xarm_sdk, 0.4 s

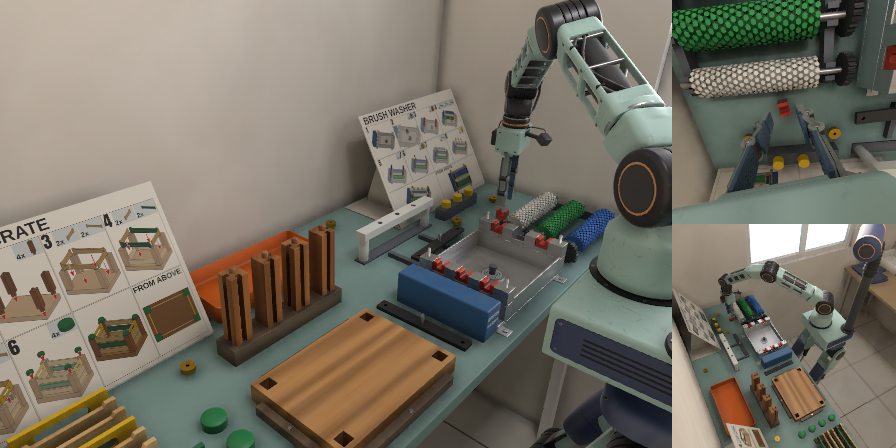R 466 -449 74, -1 0 -100, -17 99 0, 42. Base. Camera -110 820 654, 61 -66 -45, -73 -68 0
arm.set_servo_cartesian([465.6, -448.7, 73.9, 179.8, -0.3, -170.5])
arm.set_gripper_position(256)
base.move(0.0, 0.0, 0.0)

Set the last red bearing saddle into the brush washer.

arm.set_servo_cartesian([466.5, -448.2, 71.9, 180.1, -0.1, -170.5])
base.move(0.1, 0.0, 0.0)
